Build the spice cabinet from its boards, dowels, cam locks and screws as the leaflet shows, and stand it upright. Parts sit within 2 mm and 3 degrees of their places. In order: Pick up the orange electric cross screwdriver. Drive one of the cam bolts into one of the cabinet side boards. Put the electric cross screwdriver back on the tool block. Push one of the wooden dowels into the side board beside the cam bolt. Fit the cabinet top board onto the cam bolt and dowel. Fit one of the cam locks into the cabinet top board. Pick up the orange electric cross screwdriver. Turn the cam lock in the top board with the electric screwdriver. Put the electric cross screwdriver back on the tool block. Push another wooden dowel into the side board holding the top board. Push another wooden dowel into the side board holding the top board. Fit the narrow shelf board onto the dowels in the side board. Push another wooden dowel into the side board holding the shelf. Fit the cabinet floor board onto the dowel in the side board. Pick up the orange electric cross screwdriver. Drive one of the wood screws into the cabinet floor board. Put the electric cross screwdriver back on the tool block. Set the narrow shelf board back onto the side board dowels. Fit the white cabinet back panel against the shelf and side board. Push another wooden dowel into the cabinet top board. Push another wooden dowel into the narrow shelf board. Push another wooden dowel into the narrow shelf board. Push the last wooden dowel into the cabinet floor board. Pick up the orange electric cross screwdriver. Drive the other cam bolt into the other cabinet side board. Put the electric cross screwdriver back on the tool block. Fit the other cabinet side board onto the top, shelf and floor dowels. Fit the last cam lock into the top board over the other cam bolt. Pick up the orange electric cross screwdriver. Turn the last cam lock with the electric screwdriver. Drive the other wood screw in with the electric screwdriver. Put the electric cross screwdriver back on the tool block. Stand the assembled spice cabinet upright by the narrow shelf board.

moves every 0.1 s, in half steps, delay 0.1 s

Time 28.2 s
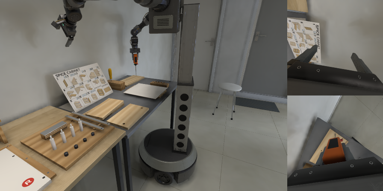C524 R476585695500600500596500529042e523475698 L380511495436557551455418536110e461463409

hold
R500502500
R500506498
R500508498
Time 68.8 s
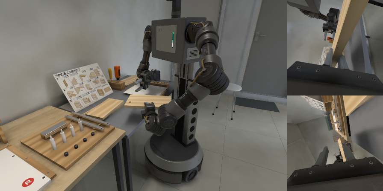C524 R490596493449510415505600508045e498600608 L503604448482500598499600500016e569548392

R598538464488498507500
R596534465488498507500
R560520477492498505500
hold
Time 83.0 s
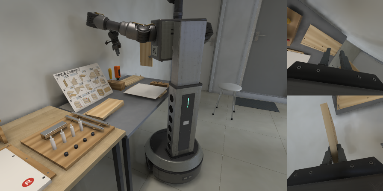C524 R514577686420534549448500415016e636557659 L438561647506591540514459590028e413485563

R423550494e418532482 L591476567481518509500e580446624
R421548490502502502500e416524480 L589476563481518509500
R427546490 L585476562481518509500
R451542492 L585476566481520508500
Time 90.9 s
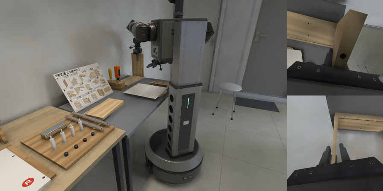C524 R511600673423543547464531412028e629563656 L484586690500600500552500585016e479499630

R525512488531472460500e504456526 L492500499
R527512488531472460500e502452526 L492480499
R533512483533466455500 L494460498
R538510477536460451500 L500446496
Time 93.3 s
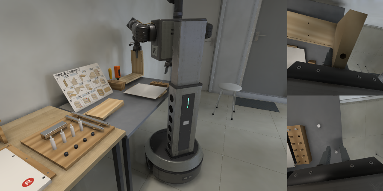C524 R560614647484598510530496595028e611510671 L483579691501600498552501585016e480494630

R544506475492426477500
R540506477492430479500
R527504484495456486500
hold
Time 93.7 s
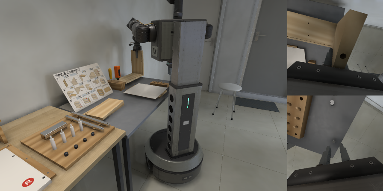C524 R569615642498600501478499598028e608508671 L483579691501600498552501585016e480494630

hold
hold
hold
hold
R502500498 L499492488
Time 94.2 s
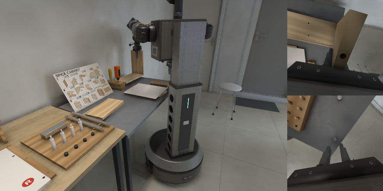C524 R570615641501600500471500596028e608508671 L483579691501600498552501585016e480494630

L499492484
hold
R500500498
hold
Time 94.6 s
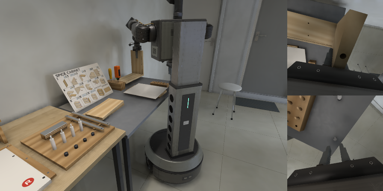C524 R570615641501600500471500596028e608508671 L483579690501600498552501585016e478493629

R502500498
L503494492494502504500
L522492478494512504500
L545490464494524504500
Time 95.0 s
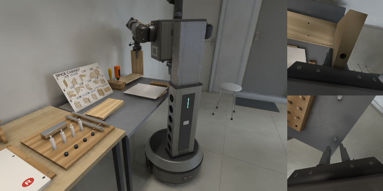C524 R570616641500600500471500596028e608508671 L484579690500600498553502585016e479494629

L563488455496530500500
L565488453494530500500
L567490453494532500500
L565490457494534502500
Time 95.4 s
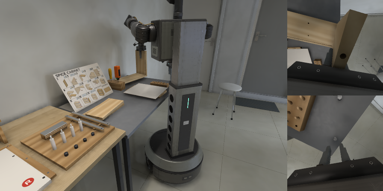C524 R570616641500600500471500596028e608508671 L496578681500600499570501571016e475489627

L565488459496534502500
L565488457494532504500
L565488455494532504500
L565488457496532504500
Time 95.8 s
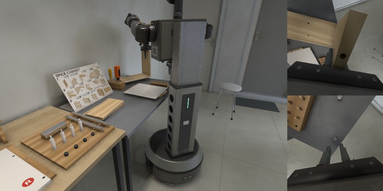C524 R570616641500600500471500596028e608508671 L508577675501600498584500554016e476485627

L565488459498532504500
L563490457496532504500
L544502471496522504500
L519518487
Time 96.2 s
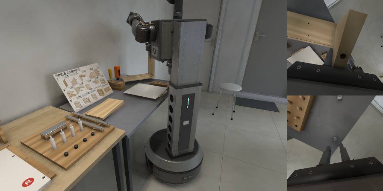C524 R570616641500600500471500596028e608508671 L523577665501600498595500530016e480483627

L502518496
hold
hold
L498490498501500508500
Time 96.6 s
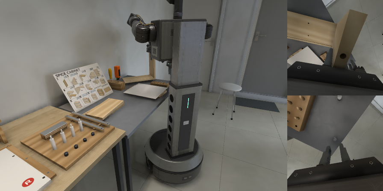C524 R570616641501600500471500596028e608508671 L524580665501600497596500529016e481485628

L500492498
L500492498501500508500
hold
L498494498
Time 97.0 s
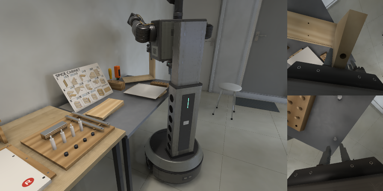C524 R570616641500600500471500596028e608508671 L524580665500600499596500529016e482485628

R500494498498526502500 L498506498500502506500
R502490498496558504500e516494503 L498522500
R502488500494576504500e524496504 L498526502501500508500
R502486502494578502500 L498528500502498502524
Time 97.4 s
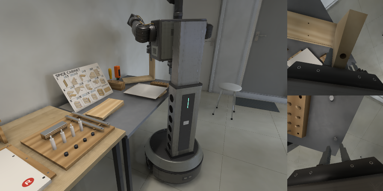C524 R570614641499600498497502600028e610507671 L524584665500600500596500528016e482486628

R502488500494568500500 L500516500
R502492498496552500500 L500504496500500502500
R500492498496542500500
R500494500496538500500
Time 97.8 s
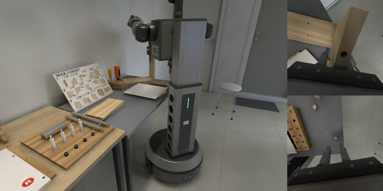C524 R570612641496600496541505591028e614507672 L523586665500600501596500528040e482489629

R500494502496540500500
R500494500496540500500
R500492500496540500500
R500492500496540500500 L500502498
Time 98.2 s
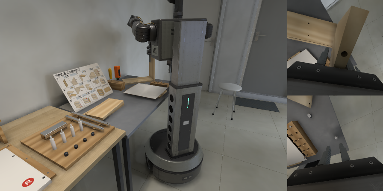C524 R570611641495600494563508578028e618508672 L523586665499600501596500529040e482489629

R502492500494538500500e512494501 L500476498e498502500
R502494500494538498500 L500444498e497458488
R500492500494540498500 L500422500e501434482
R500492500496542498500 L500416498
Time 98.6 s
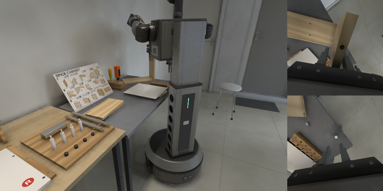C524 R571610642493599492584510553028e620507672 L523579666499600501596500529040e481486628

R500490500494552498500 L502418498
R500488500490568499500 L500418500500502500540
R500488502488578497500 L482414497498512500500
R502488500488580495500 L457412491498526500500
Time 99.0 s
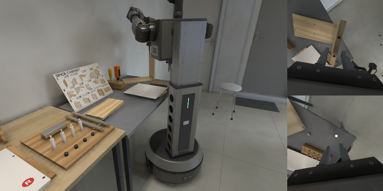C524 R571608642490599490598511514028e624507672 L523562665499600501596500527040e481473624

R502486500488580495500e522494500 L425434486500534500500e478462478
R500486500486578495500 L400470480500536500500e428466455
R498486502485580493500 L388492476500536498500
R498486502485576493500 L386498479500536498500
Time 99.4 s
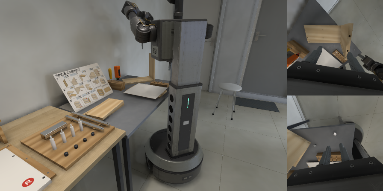C524 R571605642487598487590506457028e629507672 L507551662499600501600501504080e472464616

R500492500490554495500 L386502479500536500500
R502496500 L388500478500536500500
L390498476500536500500
R500500500500500500500 L388498476500536500500
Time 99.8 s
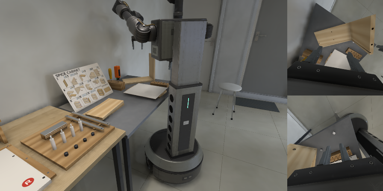C524 R571603642486598485573500432028e632507672 L483551658500600501597500477080e455462606

L388500478500536500500e440510454
R500500500 L386500481500536502500e445512456
L388502478500536502500
L390504478500536502500e453516461
